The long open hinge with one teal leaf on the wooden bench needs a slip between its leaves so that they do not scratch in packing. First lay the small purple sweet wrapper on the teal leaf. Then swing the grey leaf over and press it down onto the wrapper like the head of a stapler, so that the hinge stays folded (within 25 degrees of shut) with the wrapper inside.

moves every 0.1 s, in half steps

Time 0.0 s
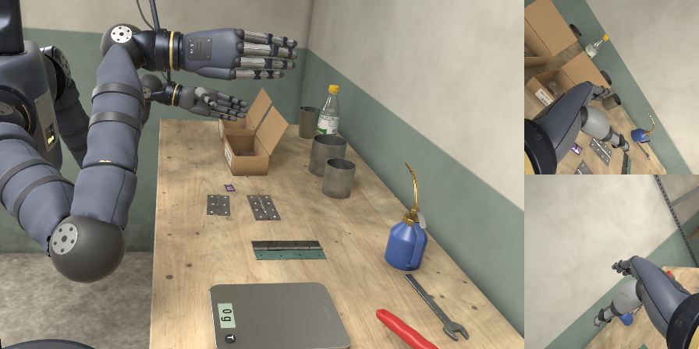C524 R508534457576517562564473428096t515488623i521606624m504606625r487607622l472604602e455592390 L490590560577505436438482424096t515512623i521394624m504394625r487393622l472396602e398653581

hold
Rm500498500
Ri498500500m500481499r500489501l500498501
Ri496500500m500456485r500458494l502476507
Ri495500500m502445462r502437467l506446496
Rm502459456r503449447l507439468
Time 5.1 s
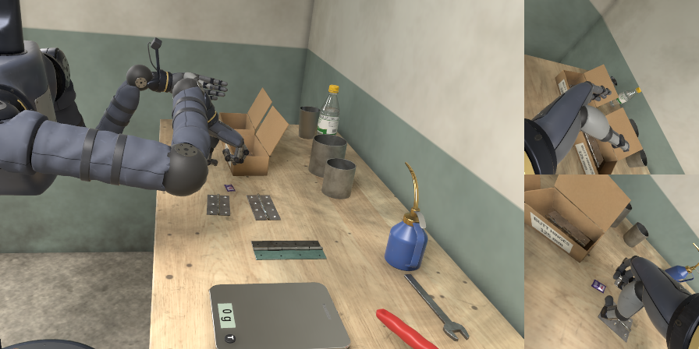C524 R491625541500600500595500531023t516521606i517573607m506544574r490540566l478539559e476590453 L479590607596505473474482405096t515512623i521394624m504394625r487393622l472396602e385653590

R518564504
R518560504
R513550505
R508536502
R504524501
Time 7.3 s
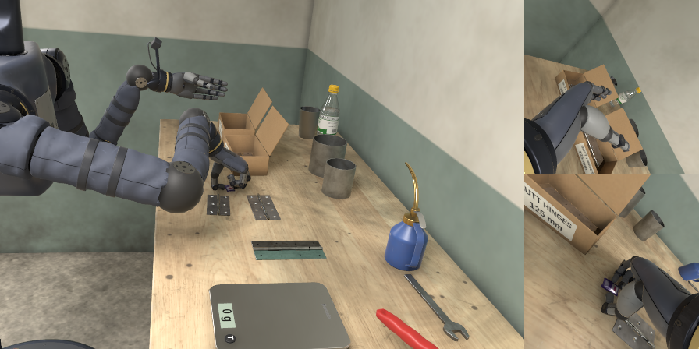C524 R496643542500600500595500531011t517527606i518563607m506544574r490540566l478539559e474599453 L479590607596505473474482405096t515512623i521394624m504394625r487393622l472396602e385653590

Rt500503500i500495500
Rt500504500i500496500
Rt500500499i500499500
Rt500502499i500497499m500500498r500500498l501500499
Ri501497498m500500497r500500497l501500497
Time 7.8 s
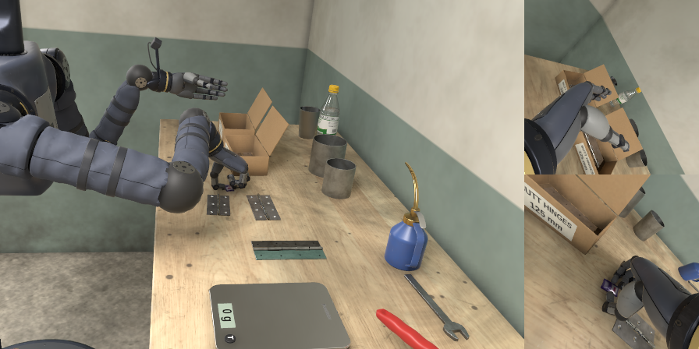C524 R496642542500600500595500531009t517529606i518561608m506543574r490540566l479539559e474599453 L479590607596505473474482405096t515512623i521394624m504394625r487393622l472396602e385653590

R500498500t501504499i501496498m500500497
R502490500m500500497r500500497l501500497
R502476498i500496499m500500497r500500497
R503458497m500500497l500500498
R504444491m500500497r500500497l500500498
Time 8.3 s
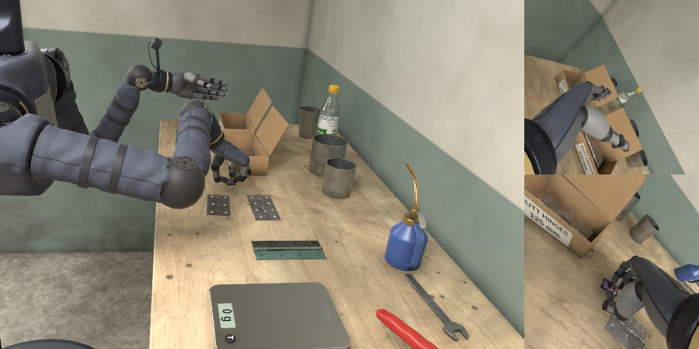C524 R496636541500600500595500531007t518531607i518561608m506544568r490540561l479539555e475596453 L479590607596505473474482405096t515512623i521394624m504394625r487393622l472396602e385653590

R505436485
R509444475500508500500i501495498m500500497r500501498l500501498e507466487
R513462468502520502500
R517482461502530502500
R520492453500534502500m500501499r499501499l500501499
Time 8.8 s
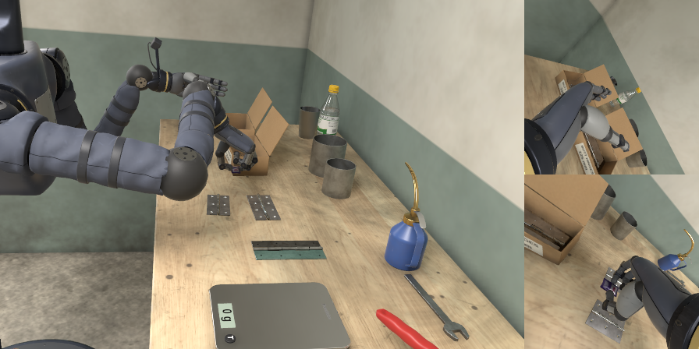C524 R500625533499600501599501514007t518531607i518561608m506544565r490541559l479540553e476590449 L479590607596505473474482405096t515512623i521394624m504394625r487393622l472396602e385653590

R521498451500536502500
R519500451502536502500
R519500449502536502500
R521500449502536502500e501492476
R521500449502536502500e503476476
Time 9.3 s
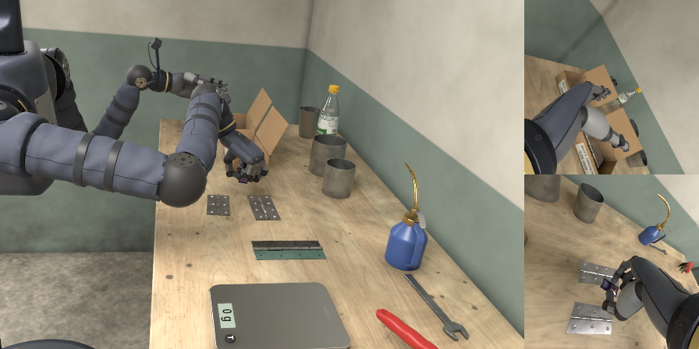C524 R505625519497600503598503479007t518531607i518561608m506545564r490541558l478541552e476590444 L479590607596505473474482405096t515512623i521394624m504394625r487393622l472396602e385653590

R521498449500536502500e503468476
R519498449499536504500e502468480
R521498449502536502500e501472478
R521500449502534502500e500474480
R519500449502534502500e500474482
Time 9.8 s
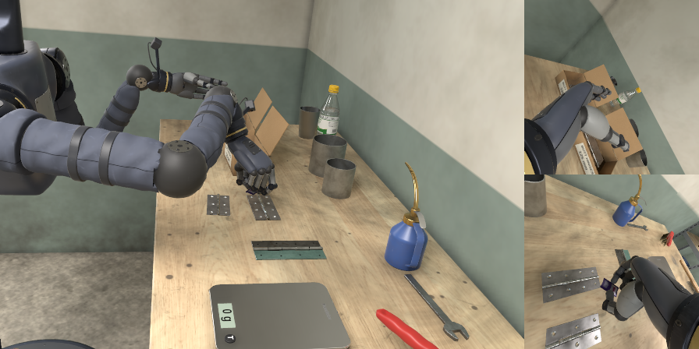C524 R511625505497600506585506448007t518531607i518561608m506545564r490541558l478541552e477583437 L479590607596505473474482405096t515512623i521394624m504394625r487393622l472396602e384653590

R521498449502536502500e499474484
R521498449502536502500t498502499r500501499e500474482
R519500449500536502500e496474481
R519500449499536504500e497474485
R521498451501534504500e496474483
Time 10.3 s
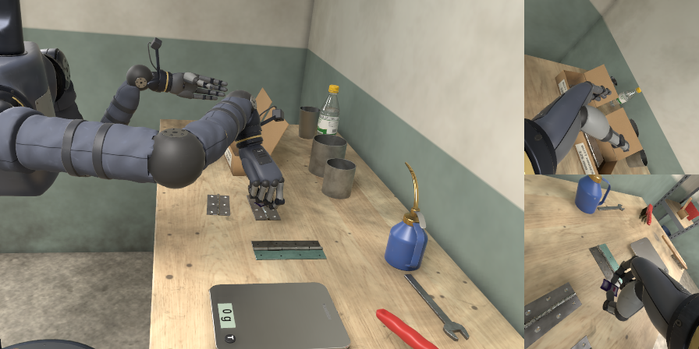C524 R517624491496600508562508422007t517531607i518561608m506545564r490542557l478541552e476575432 L479590607596505473474482405096t515512623i521394624m504394625r487393622l472396602e385653590

R521498449502534502500e496474483
R519500449502536502500e497478487
R519500449502536502500e496476489
R521502451502536502500e496478491
R520504453500536502500e497484495
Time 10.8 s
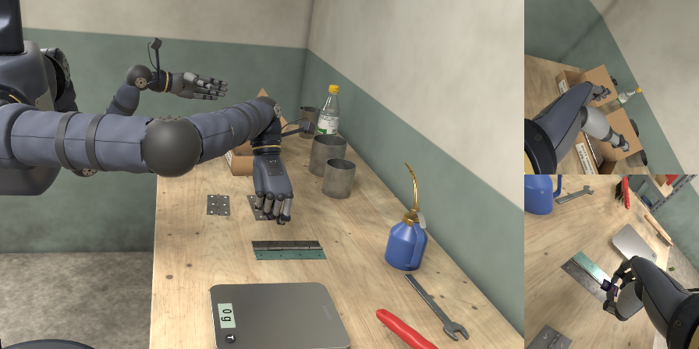C524 R523625477497599511531511406007t517531607i518561608m506545564r490542557l478541552e475569428 L479590607596505473474482405096t515512623i521394624m504394625r487393622l472396602e385653590

R518514457500530502500e497484495
R515528458500520502500e496496489
R514538466500512500500
R509544475
R505532487
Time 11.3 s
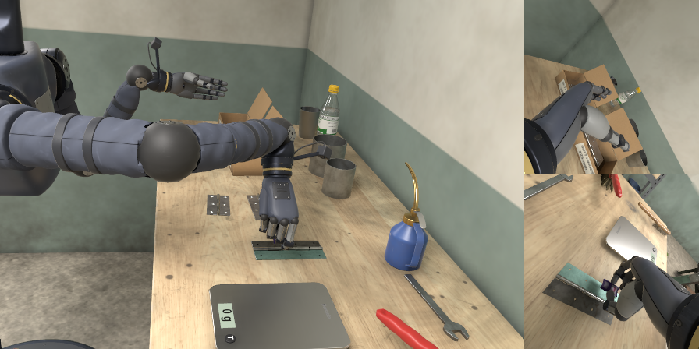C524 R526633468498599511517511402007t517531607i518561608m506545564r490542557l478541552e475570425 L479590606596505473474482405096t515512623i521394624m504394625r487393622l472396602e385653590

R501516496
R500504500
hold
hold
R500512502
R497522505
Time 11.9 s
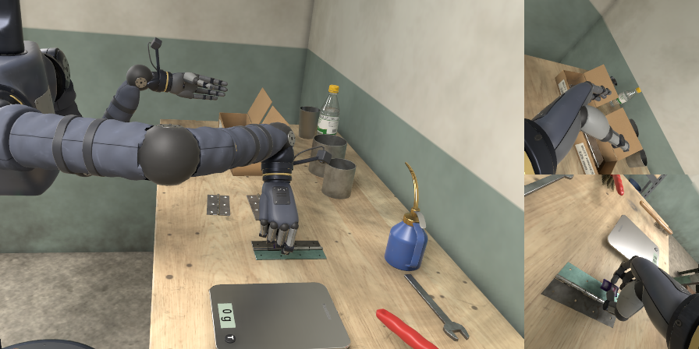C524 R526636468498599511518511402007t517531607i518561608m506545564r490542557l478541552e475572425 L479590607596505473474482405096t515512623i521394624m504394625r487393622l472396602e385653590

R497522505
R497516503
R498514502
R498512502t500501499i500496498
R500508500i500499499
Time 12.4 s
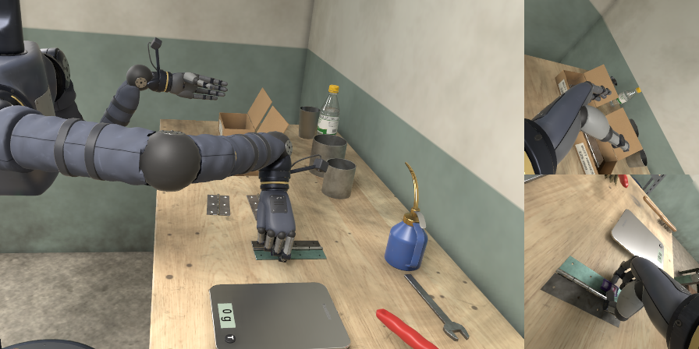C524 R526640469498599511518511402007t517531607i518561608m506545564r490542557l478541552e475574426 L479590607596505473474482405096t515512623i521394624m504394625r487393622l472396602e385653590

Rt500499500i500501500
Rt500497500i500502500
Rt500496500i500504500
Rt499494500i499507500m500500502r500499502l500500501
Rt500496500m500499505r500499504l500499504
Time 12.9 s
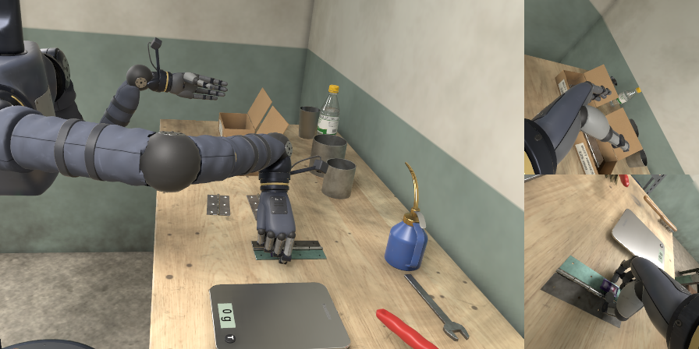C524 R526641469498599511518511402012t517528607i518564608m506545564r490542557l478541552e475574426 L479590607596505473474482405096t515512623i521394624m504394625r487393622l472396602e385653590

Rt500497500m500499507l500499503
R500496500t500497500i499503500m500500506l501497503
R500486500t500498500m500500505r500500502l501499503
R502476502t500497500i500504500r500500502l501499503
R505478505r500500502
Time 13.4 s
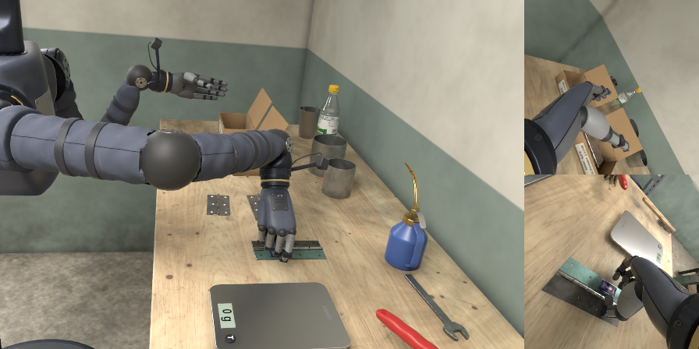C524 R526638469498599511518511402020t517522607i517571608m506544574r490541562l479539557e475573426 L479590607596505473474482405096t515512623i521394624m504394625r487393622l472396602e385653590

R508484508498500500500t500497499i500504499r500500502l500500502
R510492510496500499500t499496500i499504500r500500502
R512496511494500499500t499497500i499503500r500500502
R512496511t499496501i499504501
R512496511496500499500t499497502i499504502r500499501e505494526
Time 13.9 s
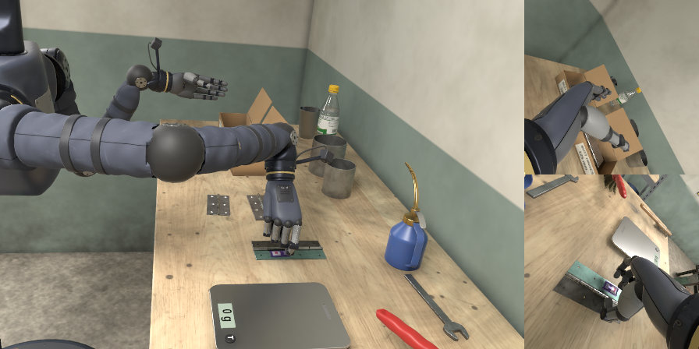C524 R529636471499600508518508402028t516517607i516577608m506544574r490541565l478539559e476572431 L479590607596505473474482405096t515512623i521394624m504394625r487393622l472396602e385653590

R514498511496500499500t499495505i499505505e504494528
R514498511494500499500t499497503i499503503
R512498513t500495506i500504506
R512498511496500499500i500504506
R512498511496500499500t500495508i500503507
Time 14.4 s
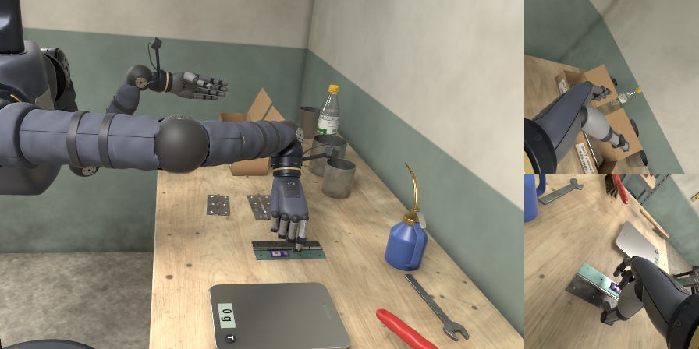C524 R533635475499600503518504402039t515510614i515584616m506544574r490540566l478539559e477572438 L479590607596505473474482405096t515512623i521394624m504394625r487393622l472396602e385653590

R510498510496500499500i500503505
R507498506
R503500503
hold
Rt500499500
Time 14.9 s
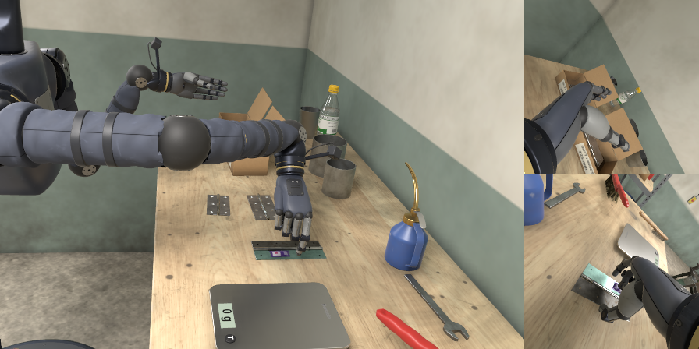C524 R534635476499600502518502402043t515507620i515587621m506544574r490540566l478539559e477572442 L479590607596505473474482405096t515512623i521394624m504394625r487393622l472396602e385653590

R500498500
hold
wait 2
R498510498
R498520498
R498522498
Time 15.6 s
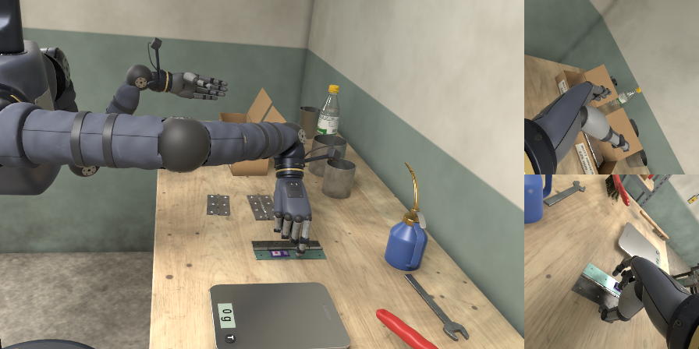C524 R534637476499600502518502402044t515506620i515587621m506544574r490540566l478539559e477574441 L479590607596505473474482405096t515512623i521394624m504394625r487393622l472396602e384653590

R498518500
R498514500498500500500
R500516500t500502498i500496494
R500522500t500505492i500495493
R500524498t500505492i500495492
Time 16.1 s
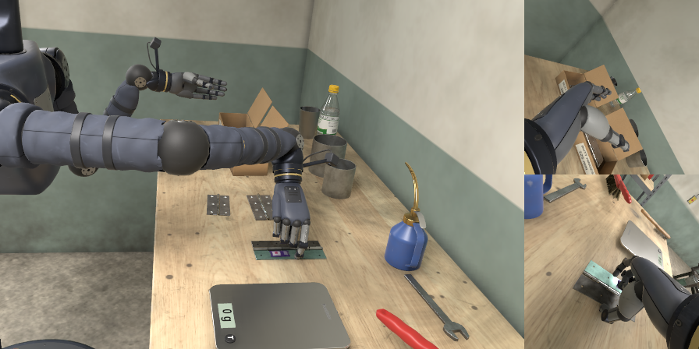C524 R534640476500600501518501402041t515508617i515584616m506544574r490540566l478539559e477575442 L478590607596505473474482405096t515512623i521394624m504394625r487393622l472396602e384653590

R501522496t500505492i500501501
Rt500504499i500498501
R501512496t501504503i501495502m500500498r500500498l501501499
Rm500500497r500500497l501501498
Rt500504502m500500497l501500497
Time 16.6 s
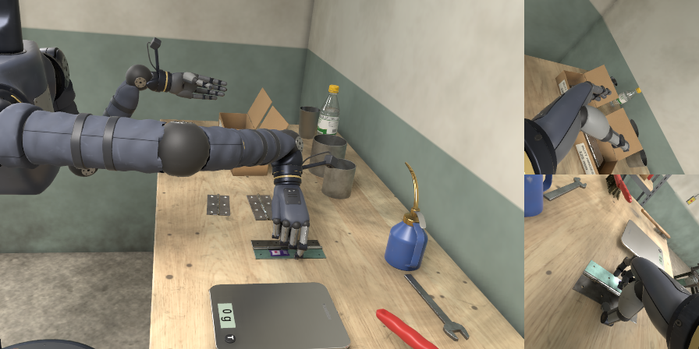C524 R534640476500600501518500402039t515509613i515583614m506544572r490540564l479539558e477576442 L478590607596505473474482405096t515512623i521394624m504394625r487393622l472396602e384653590

Rt500505500i500496499m500500497r500500497l500500498
R500512498505500503500
R501510496510500502500m500500498r500501498l500501499
R501506494516500503500
R501504494521500505500
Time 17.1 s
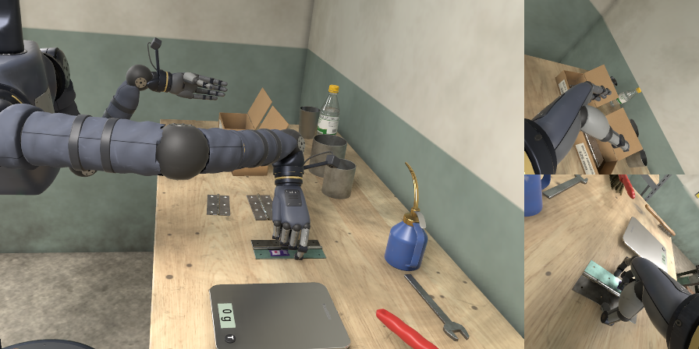C524 R534640476500600506518506402039t515509614i515583612m506544569r490541561l479540556e477576438 L478590607596505473474482405096t515512623i521394624m504394625r487393622l472396602e384653590

R502502492527500506500
R502502492529500506500e493496456
R501504494520500504500e498500473
Le498498498
hold
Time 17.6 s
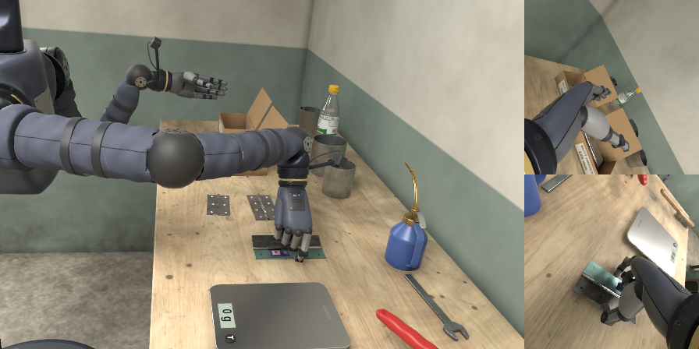C524 R534639475496597525517525405039t515508614i515582612m506544569r490541561l479540556e476575431 L478589607596505473474482405096t515512623i521394624m504394625r487393622l472396602e384652590

hold
R501504496516500503500t500507498m500500499l500500499
R502502492527500506500r500501499
R502502490531500507500i501496500m500500498r500501498l500500498
R503502488529500506500e490504461
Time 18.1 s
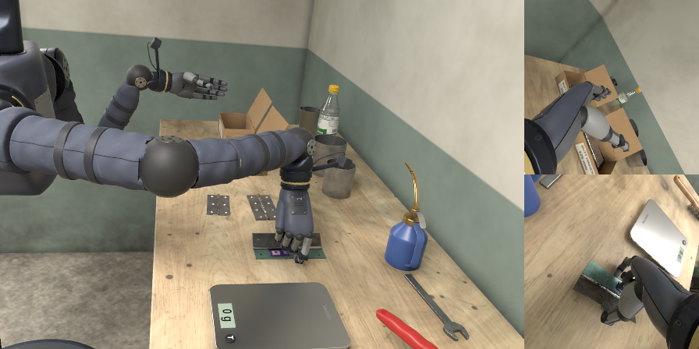C524 R534638475493592539516540410038t515510614i515581612m506544568r490542560l478540554e475577424 L478590606596505473474482405096t515512623i521394624m504394625r487393622l472396602e385653590

R502502490525500506500
R502502492521500505500
R501502494516500503500
R501504496512500503500
R500504498508498502500t500505499m500501499r500500499
